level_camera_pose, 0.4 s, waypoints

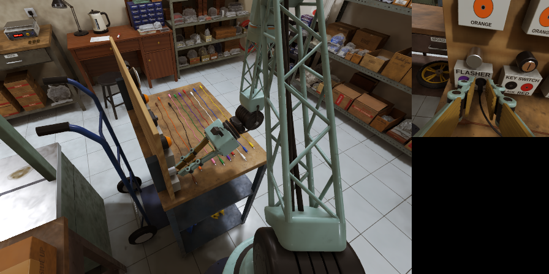R -94 660 452, -78 50 -38, -43 0 90, 24. Camera 1585, 0 73 69, 100 0 0
R476665363422550462457500590024

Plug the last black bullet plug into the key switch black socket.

R485658371420551469464500593024
